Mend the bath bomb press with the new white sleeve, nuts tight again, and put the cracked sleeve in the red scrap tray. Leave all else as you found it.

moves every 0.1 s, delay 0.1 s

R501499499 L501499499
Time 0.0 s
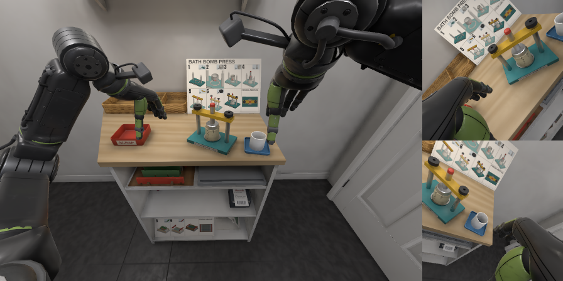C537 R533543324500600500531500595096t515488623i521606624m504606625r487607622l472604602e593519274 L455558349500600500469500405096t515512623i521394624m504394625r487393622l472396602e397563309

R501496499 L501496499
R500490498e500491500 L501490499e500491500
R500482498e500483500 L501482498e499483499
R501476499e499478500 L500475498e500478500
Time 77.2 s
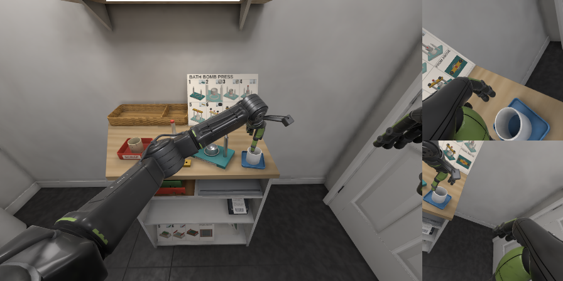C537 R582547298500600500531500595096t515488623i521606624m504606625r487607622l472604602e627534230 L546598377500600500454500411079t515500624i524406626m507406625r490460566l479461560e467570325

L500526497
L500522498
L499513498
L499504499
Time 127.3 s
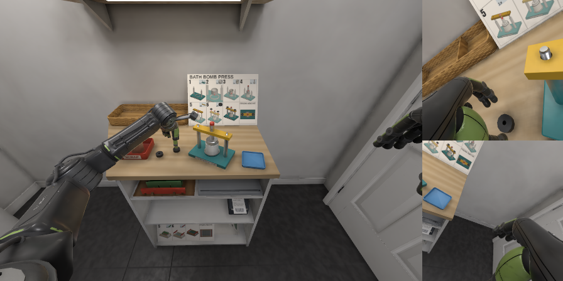C537 R582547298500600500531500595096t515488623i521606624m504606625r487607622l472604602e627534230 L458608393500600500521500402052t514487624i524420625m506420625r490460566l479461560e411579316

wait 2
Lt501503501i499496501m500505499
Lt501510501i497488501m499517489
Lt500518500i494480500m499530472
Lt500521498i494480497m500530459
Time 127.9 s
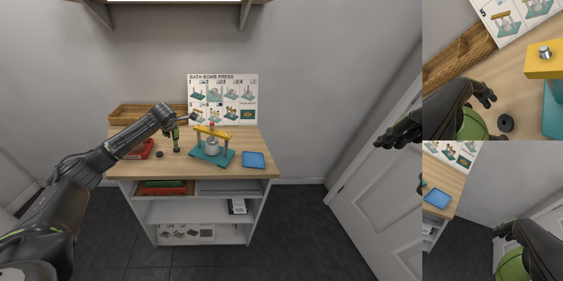C537 R582547298500600500531500595096t515488623i521606624m504606625r487607622l472604602e627534230 L458608393500600500521500402055t515491625i523414626m506427621r490460566l479461560e411579316

Li495488497m501515466
Lm501505480
Lm500501491
Lt500501500i499498499
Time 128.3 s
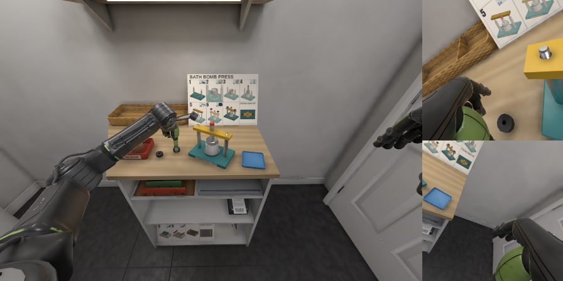C537 R582547298500600500531500595096t515488623i521606624m504606625r487607622l472604602e627534230 L458608393500600500521500402070t515511623i516396624m506455578r490460566l479461560e411579316

hold
hold
L499509499t500498501i500502501
L497519499t500488502i500512501
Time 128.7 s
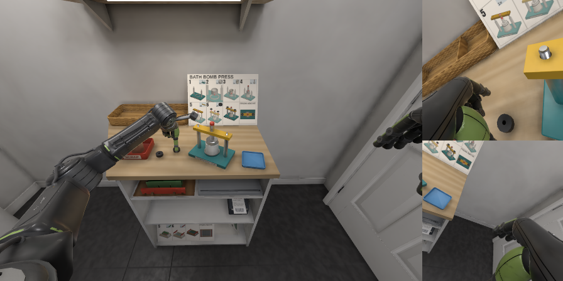C537 R582547298500600500531500595096t515488623i521606624m504606625r487607622l472604602e627534230 L458608393500600500521500402070t515512623i515397625m506456574r490460566l479461560e411579316

L496523499t500489501
L497520499t500487500i500510499
L499512499t500490499i500509499
Lt500488500i500510500
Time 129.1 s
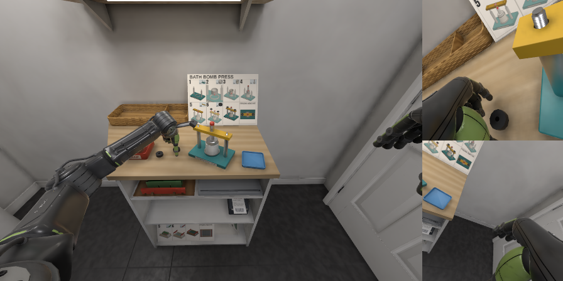C537 R582547298500600500531500595096t515488623i521606624m504606625r487607622l472604602e627534230 L457617393500600500521500402051t515499625i515410626m506456574r490460566l479461560e410583314

Lt500494500i500506500
Lt500495500i500503500
Li500503500
Lt500491500i500509500m500500498r500499498l500500498
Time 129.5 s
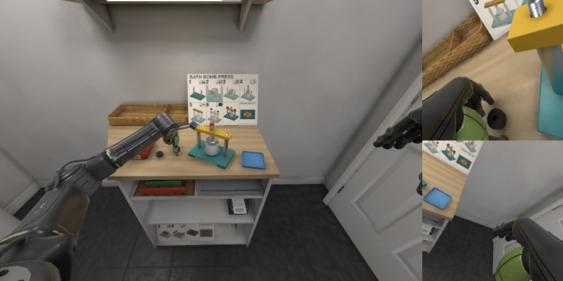C537 R582547298500600500531500595096t515488623i521606624m504606625r487607622l472604602e627534230 L457618393500600500521500402036t515489624i515419625m506456574r490460566l479461560e410583314

Lt500497500i500504500m501500500r500499500l500500499
L500499499t500501500i500497500m500500501r500500501l500500501
Lt500503500l500500501
hold
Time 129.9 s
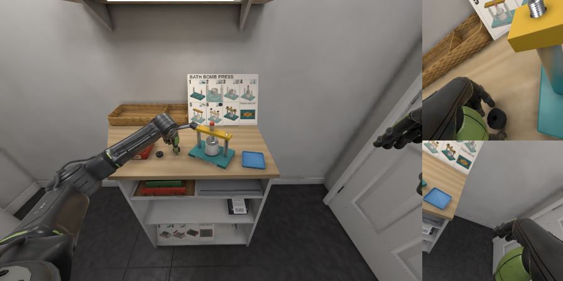C537 R582547298500600500531500595096t515488623i521606624m504606625r487607622l472604602e627534230 L457618393500600500521500402030t515485624i515423625m506456574r490459566l479461559e410583314

hold
Lt500493500i500506500
Lt500487500i500512500
L500500499t500488500i500512500
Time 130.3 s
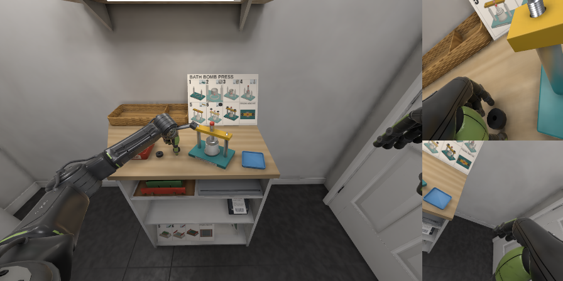C537 R582547298500600500531500595096t515488623i521606624m504606625r487607622l472604602e627534230 L457618393500600500521500402028t515483624i515423625m506456574r490460566l478461560e410583314

Lt500489500i500512500
Lt500499499i500503499r500500499
Lt501493498i501508498m500500498r500500497l501500498
Lt501487496i502514496m500500497
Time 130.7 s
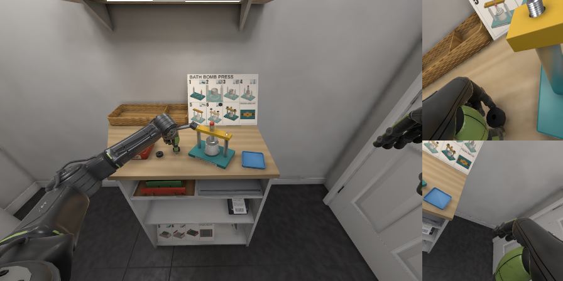C537 R582547298500600500531500595096t515488623i521606624m504606625r487607622l472604602e627534230 L457618393500600500521500402018t515476624i515431626m506456574r490460566l478461559e410583314

Lt501486496m500500497r500500497l501500497
Lt501484496i502516496m500500497r500500497
Lm500500497r500500497l501500497
Lt501485497m500500497r500500497
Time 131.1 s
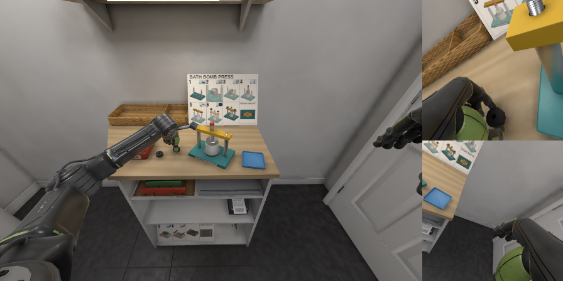C537 R582547298500600500531500595096t515488623i521606624m504606625r487607622l472604602e627534230 L457619393500600500521500402016t515475624i515432625m506456570r490460562l479461556e410583314

Lm500500497r500500497l500500498
Lm500500497l500500498
Lm500500497r500499497l500499498
hold
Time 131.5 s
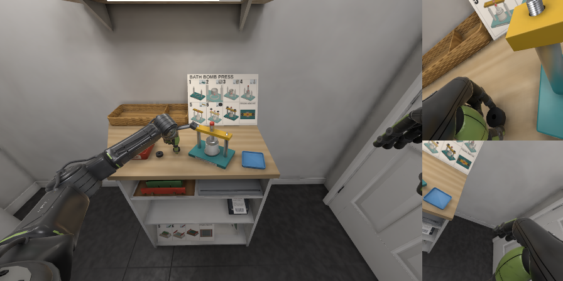C537 R582547298500600500531500595096t515488623i521606624m504606625r487607622l472604602e627534230 L457619393500600500521500402016t515475624i515432625m506456566r490460559l479461553e410583314

Lm500499497l500499499
hold
L499497499r499499499l500499499
L499489499
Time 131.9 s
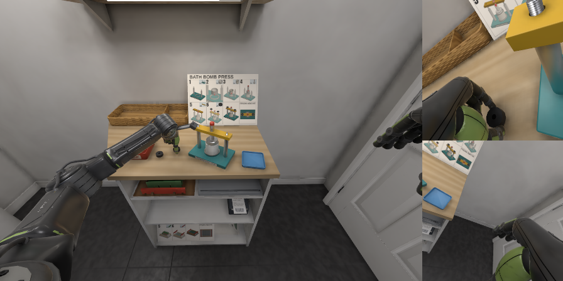C537 R582547298500600500531500595096t515488623i521606624m504606625r487607622l472604602e627534230 L457619393500600500521500402016t515475624i515432625m506455563r491459557l479460552e410583314

L499477499
L500463500r500498499
L501453500
L505448499500499500500
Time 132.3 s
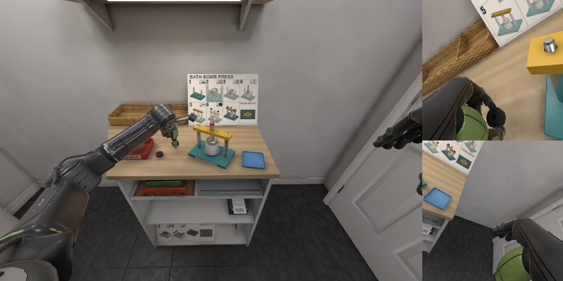C537 R582547298500600500531500595096t515488623i521606624m504606625r487607622l472604602e627534230 L457607393500600500521500402016t515475624i515432625m506455563r490458556l478459551e410580315

L510447497e512477513
L521450494e519477515
L531456491e526480516
L540464490500499501500e533483516
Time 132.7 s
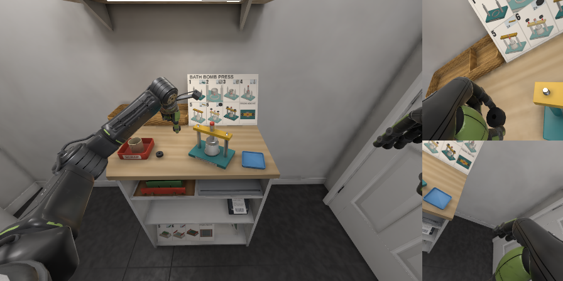C537 R582547298500600500531500595096t515488623i521606624m504606625r487607622l472604602e627534230 L464586392500600500522500402016t515475624i515432625m506455563r490457556l478459551e416571320

L544470489500498501500e537484515
L547475488e537485512
L548479488500499500500
L548482487
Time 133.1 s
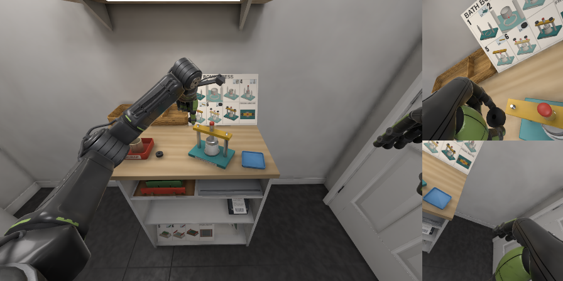C537 R582547298500600500531500595096t515488623i521606624m504606625r487607622l472604602e627534230 L483574387500600500523500403016t515475624i515432625m506455563r490457556l478459551e430564326

L549483485500499500500
L549485485
L548489486500499500500
L540504489
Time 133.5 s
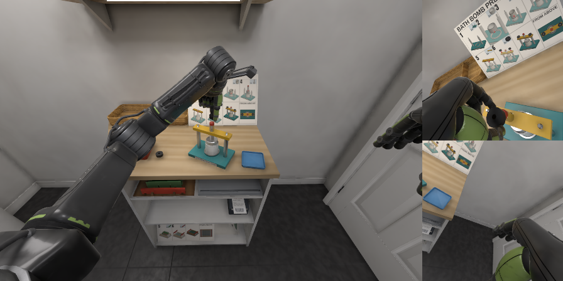C537 R582547298500600500531500595096t515488623i521606624m504606625r487607622l472604602e627534230 L504567382499600500525500403016t515475624i515432625m506455563r490457556l478459551e448558329

L530518492
L515525495
L503521498e499510500
L498512499500499499500
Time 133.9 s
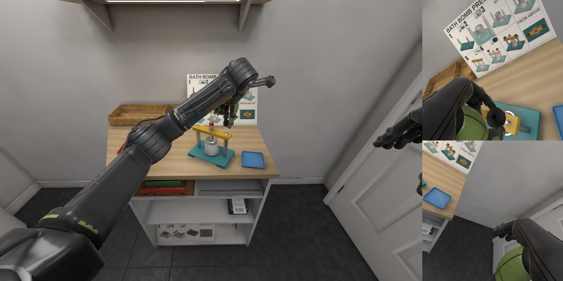C537 R582547298500600500531500595096t515488623i521606624m504606625r487607622l472604602e627534230 L515575379499600500525500403016t515475624i515432625m506455563r490457556l478459551e458560328

hold
hold
hold
L499502499501500501500
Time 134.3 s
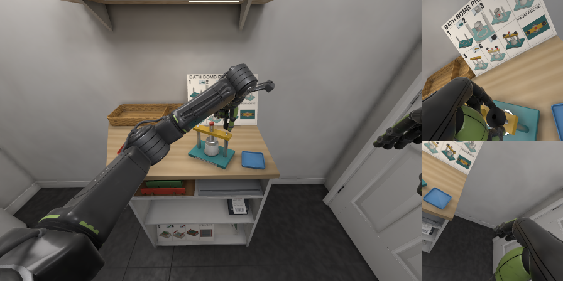C537 R582547298500600500531500595096t515488623i521606624m504606625r487607622l472604602e627534230 L515577379500600500526500404016t515475624i515432625m506455563r490457556l478459551e458562328

L498506499502500502500
L498508499
L498507499
L499505499
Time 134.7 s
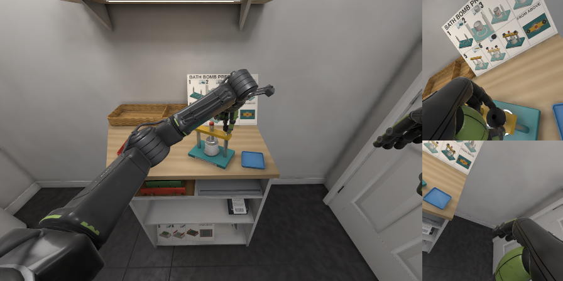C537 R582547298500600500531500595096t515488623i521606624m504606625r487607622l472604602e627534230 L515580379498600501526502404016t515475624i515432625m506455563r490457556l478459551e457563328

L499504499
L499502500
L498500501
L499499500
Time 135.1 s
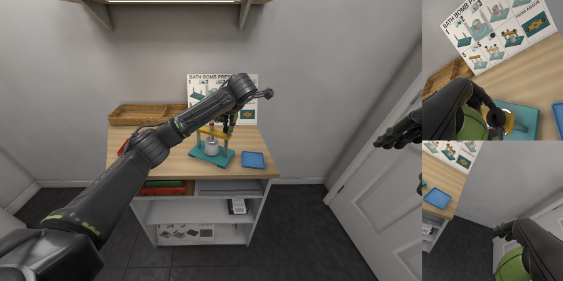C537 R582547298500600500531500595096t515488623i521606624m504606625r487607622l472604602e627534230 L515582379498600501526502404016t515475624i515432625m506455563r490457556l478459551e457565328

L500499499
L500499498
L499499497
L498500497
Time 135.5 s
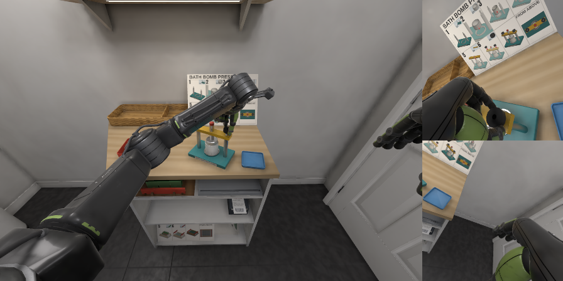C537 R582547298500600500531500595096t515488623i521606624m504606625r487607622l472604602e627534230 L515581378498600501526502404016t515475624i515432625m506455563r490457556l478459551e457564328

L496500498
L496500500
L497500501
hold
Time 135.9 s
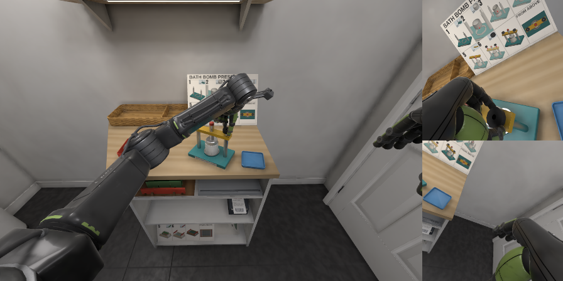C537 R582547298500600500531500595096t515488623i521606624m504606625r487607622l472604602e627534230 L515582378498600501526502404016t515475624i515432625m506455563r490457556l478459551e456565328

L500500499
hold
hold
hold
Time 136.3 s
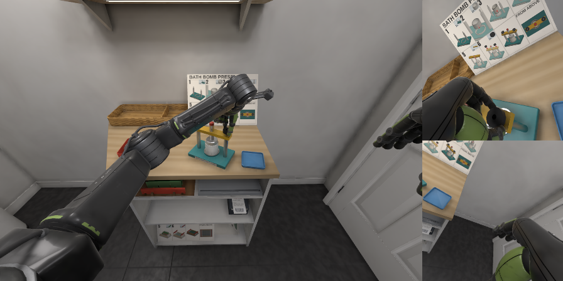C537 R582547298500600500531500595096t515488623i521606624m504606625r487607622l472604602e627534230 L515582378498600501526502404016t515475624i515432625m506455563r490457556l478459551e457565328

hold
hold
L498499499
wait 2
L498499500
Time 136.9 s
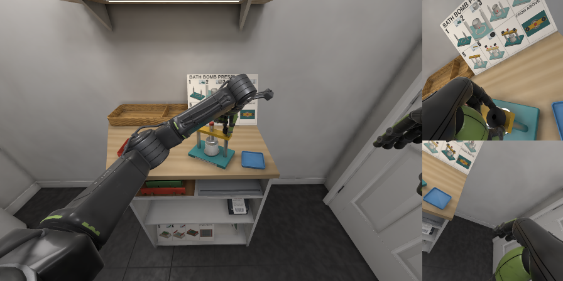C537 R582547298500600500531500595096t515488623i521606624m504606625r487607622l472604602e627534230 L515582378498600501526502404016t515475624i515432625m506455563r490457556l478459551e456565328

hold
L498499499500501500500
L498500499500508500500
L498501500500516500500
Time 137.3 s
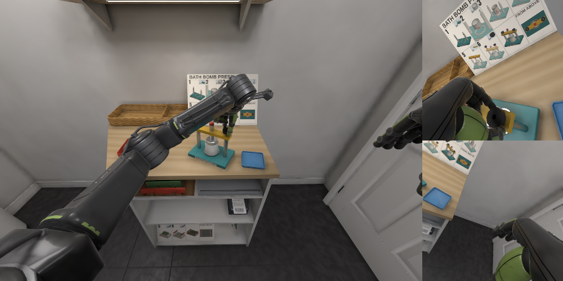C537 R582547298500600500531500595096t515488623i521606624m504606625r487607622l472604602e627534230 L515582378498600501524502403016t515475624i515432625m506455563r490457556l478459551e456565328

L498500499500519500500
L498499499501519500500
L499499499500519500500t498485496l500499500
L499499499500518499500
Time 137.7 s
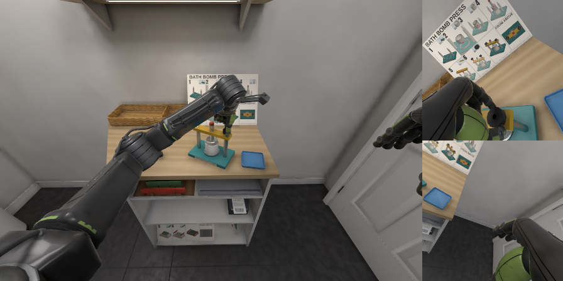C537 R582547298500600500531500595096t515488623i521606624m504606625r487607622l472604602e627534230 L515583378498600502497502400016t517475624i515432625m506455563r490457556l478459551e450567328

L499499499500512499500
hold
hold
Lt500489497i502512497
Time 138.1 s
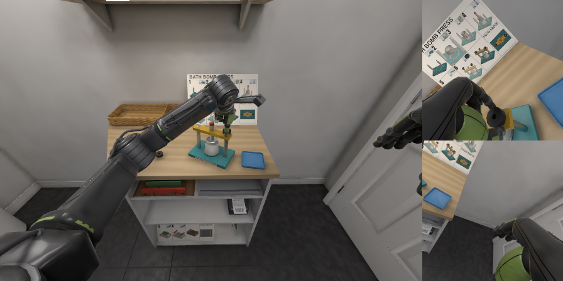C537 R582547298500600500531500595096t515488623i521606624m504606625r487607622l472604602e627534230 L515583378499600502483502401016t515475624i515432625m506455563r490457556l478458551e447568328

L498499500t500496499i501504499
Lt500501500i500499500
Lt500503500i500497500
Lt500505500i500495500
Lt500516500i500484500m500501505r500502504l501502503
Lt500515500i500485500m500502507l500501503
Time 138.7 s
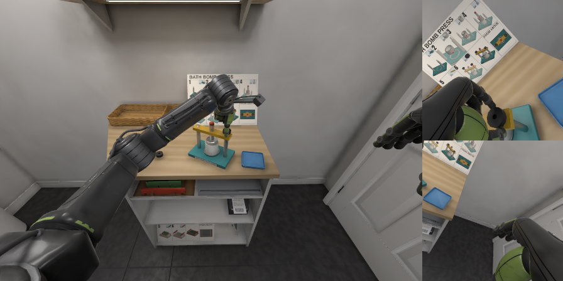C537 R582547298500600500531500595096t515488623i521606624m504606625r487607622l472604602e627534230 L515583379499600502483502401021t516478624i515428626m506455563r490457556l478458551e446568328

Lm500502507r500502507l500501504
Lm500500506r500500504l500501502
Lm500499504r500500504l500500502
Lm500499503l501502503
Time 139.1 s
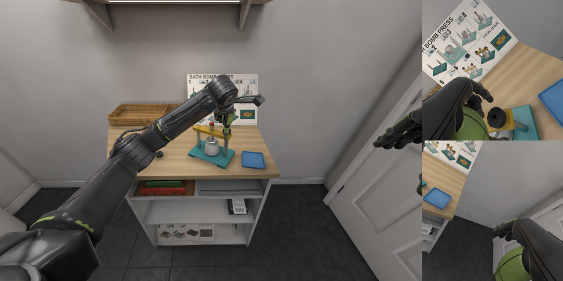C537 R582547298500600500531500595096t515488623i521606624m504606625r487607622l472604602e627534230 L515583379499600502483502401042t516493624i515414626m506457571r490459562l478460555e446568328

Lt499500500r500500502
L498499497r500500502l501501503
L496499489499500499500
L496499480498500499500r500501501
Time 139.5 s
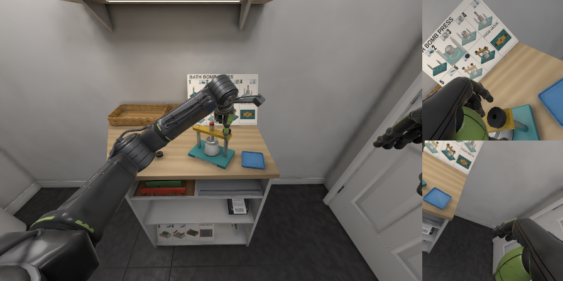C537 R582547298500600500531500595096t515488623i521606624m504606625r487607622l472604602e627534230 L514583378499600502483502401043t515493624i515414626m506456574r490459565l479462558e446568328

L503499479e499500500
L510498481
L508498479i500506500
L500498476i500511501
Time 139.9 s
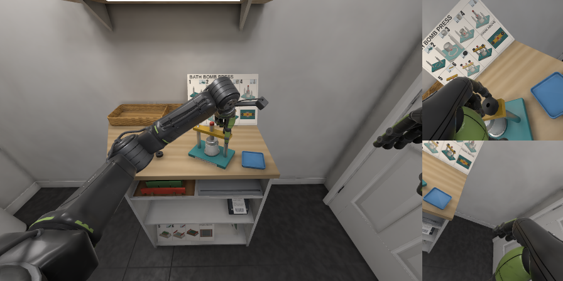C537 R582547298500600500531500595096t515488623i521606624m504606625r487607622l472604602e627534230 L516583371500600501484501401048t515493624i515404625m506456574r490460566l479461559e446569327

L487498480i499515501
L477498489i498516501
L473499503i497510500
L480500514i498502500
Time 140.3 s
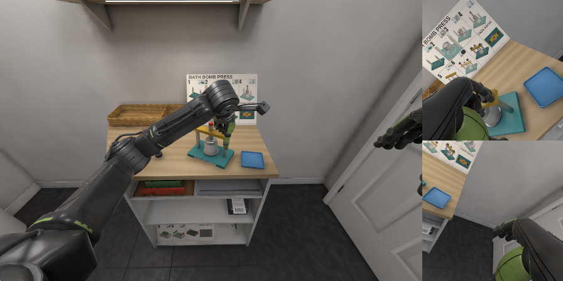C537 R582547298500600500531500595096t515488623i521606624m504606625r487607622l472604602e626534230 L512582364499600501482501402041t515493624i516417625m506456574r490460566l479461559e441571327

L492500520i499496500
L503500520i500494500
L513499513500500500500i501495500
L519498505i501495500
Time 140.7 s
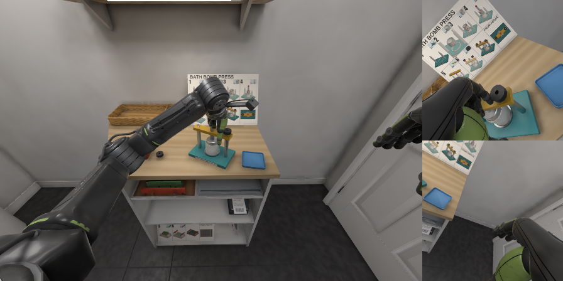C537 R582547298500600500531500595096t515488623i521606624m504606625r487607622l472604602e627534230 L509583371500600500483500401041t515493624i514417625m506456574r490460566l479461559e440570327

L521498494i502497500
L518499485
L509499479i503506501
L498499476i502512501
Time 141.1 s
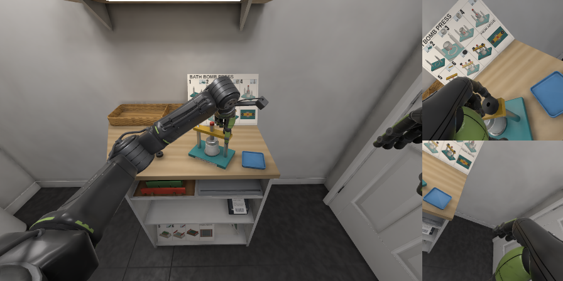C537 R582547298500600500531500595096t515488623i521606624m504606625r487607622l472604602e627534230 L516583370500600500484500401048t515493624i514403624m506456574r490460566l479461559e446570327

L485499481i500516501
L476499490i498517501
L473500504i496510500e481498499
L480501515
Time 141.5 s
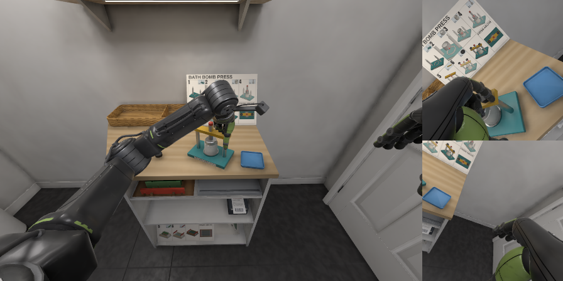C537 R582547298500600500531500595096t515488623i521606624m504606625r487607622l472604602e626534231 L512583364500600501482501402041t515493624i518418625m506456574r490460566l479461559e441572327

L493500520i498497500
L505498519i499494500
L515498511i500494500
L521499503i501495500
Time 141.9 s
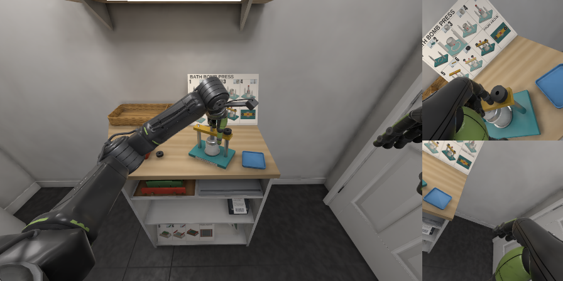C537 R582547298500600500531500595096t515488623i521606624m504606625r487607622l472604602e627534230 L509583371500600500483500401041t515493624i514418625m506456574r490460566l479461559e440570327

L521499492i502497500
L517498482
L507499476i502506501
L496499475i501511502
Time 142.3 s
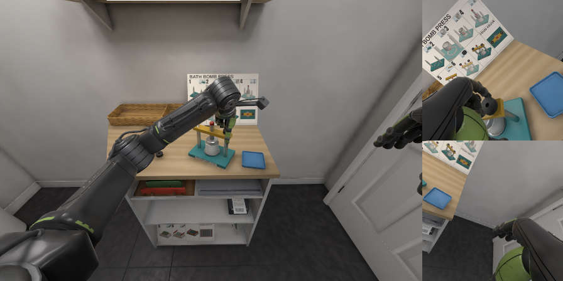C537 R582547298500600500531500595096t515488623i521606624m504606625r487607622l472604602e627534230 L516583370500600500484500401048t515493624i515403624m506456574r490460566l479461559e446569327

L483499483i499514501
L475499494i499513501
L473500506
L481500515i498501500
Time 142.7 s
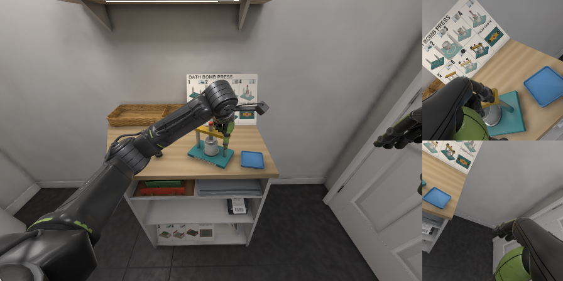C537 R582547298500600500531500595096t515488623i521606624m504606625r487607622l472604602e626533231 L512583364500600501482501402041t515493624i517418626m506456574r490460566l479461559e441571327

L494500519i498497499
L506499519i498495499
L516499511i499495500
L522499502i500493500
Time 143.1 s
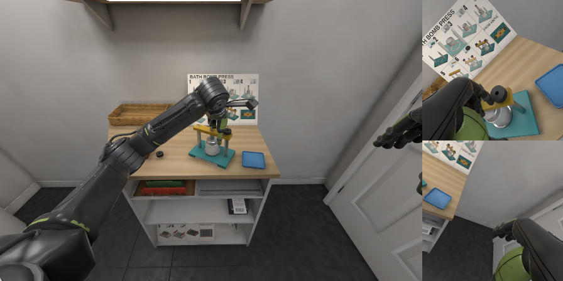C537 R582547298500600500531500595096t515488623i521606624m504606625r487607622l472604602e627534230 L509583371500600500483500401040t515493624i514419625m506456574r490460566l479461559e440571327

L522500490i502496500
L516500481i504502501
L504499476i504508501e500501500
L493499475i502513502e490503499
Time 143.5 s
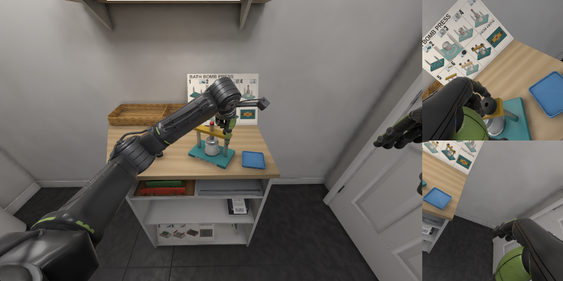C537 R582547298500600500531500595096t515488623i521606624m504606625r487607622l472604602e627534230 L516583370500600500484500401049t515493624i514402624m506456574r490460566l479461559e446570327

L481499483i499515501e483505498
L475499495i498513501e481503498
L476500509i498506500
L485499517i498501500
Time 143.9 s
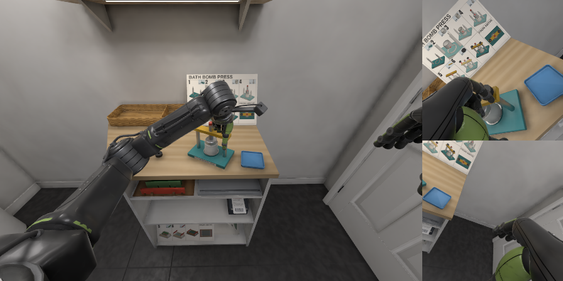C537 R582547298500600500531500595096t515488623i521606624m504606625r487607622l472604602e626533231 L511583364500600501483501402041t515493624i517418626m506456574r490460566l479461559e440571327

L497499520i498496500
L508498518i498493500
L517498510i499492499
L522498501i501492499
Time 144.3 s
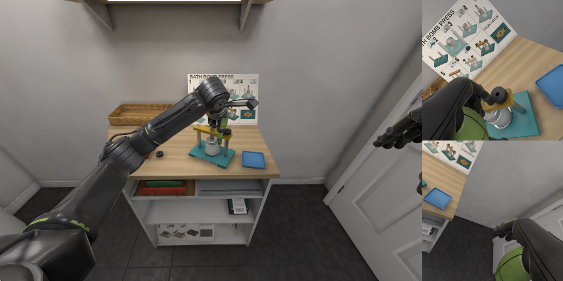C537 R582547298500600500531500595096t515488623i521606624m504606625r487607622l472604602e627534230 L509583372500600500484500401040t515493624i514419626m506456574r490460566l479461559e441570327

L521499489
L515499480i503502501
L503499476i503507501
L494499477i502512502
